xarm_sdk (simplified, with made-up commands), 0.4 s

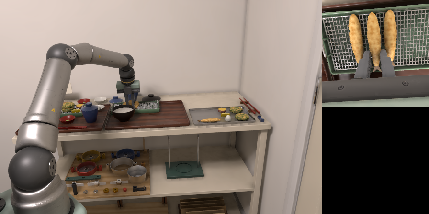R 633 310 867, 12 12 -99, 73 -68 0, 17. Base. Camera -138 -672 1333, 66 65 -37, 69 -72 -4
arm.set_servo_cartesian([632.6, 310.0, 867.5, 179.9, -9.8, 46.8])
arm.set_gripper_position(130)
base.move(0.0, 0.0, 0.0)

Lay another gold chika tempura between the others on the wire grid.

arm.set_servo_cartesian([632.6, 311.3, 855.7, 180.0, -9.9, 46.9])
arm.set_gripper_position(161)
base.move(-0.1, -0.1, 0.0)
